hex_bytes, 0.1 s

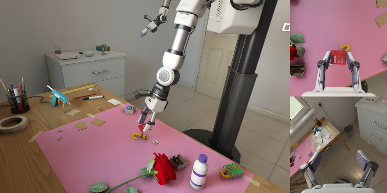R -22 136 1468, -72 56 -40, -18 40 90, 96. L 16 395 589, -35 93 -6, -38 -8 92, 46. Camera 479, 2 42 91, 100 -5 0

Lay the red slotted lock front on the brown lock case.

80080080080080080000074B7247A47E085C8048FF
